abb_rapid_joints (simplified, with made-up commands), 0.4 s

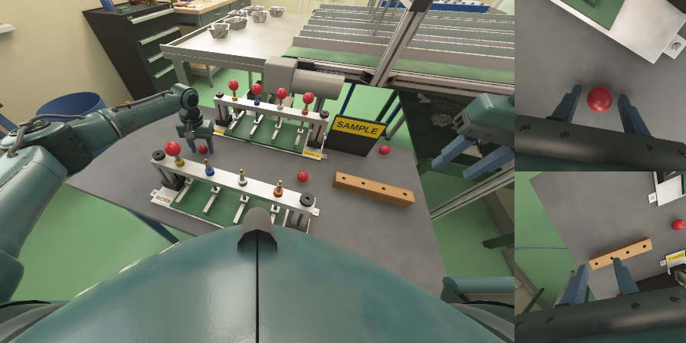R joints 94 88 -71 125 -76 108 -111, 310 -371 232, 0 0 -100, 48 88 0, 40. L joints 75 29 -84 63 79 -83 30, 578 209 17, 0 0 -100, 8 100 0, 58. Torso joints 357. Base. Head 0 52. Camera 105 0 478, 62 0 -78, 0 -100 0
T_ROB_R: MoveAbsJ [94.2,87.8,-71.2,125.4,-76.0,108.2,-111.4], v10, fine, tool0;
T_ROB_R: g_MoveTo 39.8;
T_ROB_L: MoveAbsJ [75.5,28.9,-84.0,63.5,79.3,-83.5,29.8], v10, fine, tool0;
T_ROB_L: g_MoveTo 57.9;
Set_torso [356.7];
Set_base [0.0,0.0,0.0];
Set_head [0.0,51.5];

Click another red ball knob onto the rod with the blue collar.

T_ROB_L: MoveAbsJ [75.5,28.9,-84.0,63.5,79.2,-83.5,29.9], v10, fine, tool0;
T_ROB_L: g_MoveTo 13.6;
Set_base [0.1,0.2,0.0];
